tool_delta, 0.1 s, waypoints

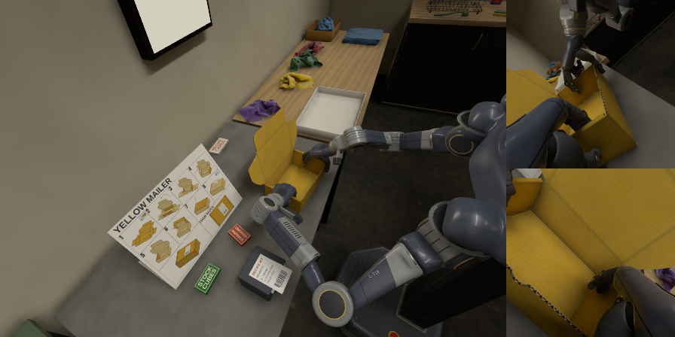R 219 782 730, 1 100 8, -88 -3 48, 83, tips 15 0 124, 24 96 126, 6 100 125, -10 40 65, -21 39 59. L 80 785 553, 14 95 29, -50 32 -81, 10, tips 14 -35 123, 24 -60 126, 5 -62 124, -10 -40 61, -21 -39 55. Base. Camera 834, -6 72 69, 100 8 0

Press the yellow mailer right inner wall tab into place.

R492500513502504468482t500501500i500485500m501484500r500501501l500500499 L501506513497505498491t501489496i499507497m501504499r500499499l501499500 B500500500
